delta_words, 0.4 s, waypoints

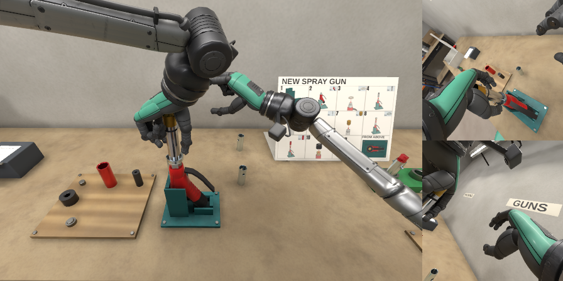R -3 197 446, -76 49 42, -43 -87 25, 45, tips 15 17 124, 23 77 125, 6 77 125, -10 40 66, -22 39 59. L -82 236 309, 3 100 -2, 86 -4 -50, 46, tips 15 -15 124, 24 -76 125, 6 -76 125, -10 -40 64, -22 -40 57. Base. Head 0 22. Camera 1208, 0 59 81, 100 0 0

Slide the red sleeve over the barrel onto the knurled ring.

R right 0 open 1t500500500i500500500m500500500r500500501l501500500 L up 11 near 1 close 2t500498500i500499500m500499500r500500503l500501501
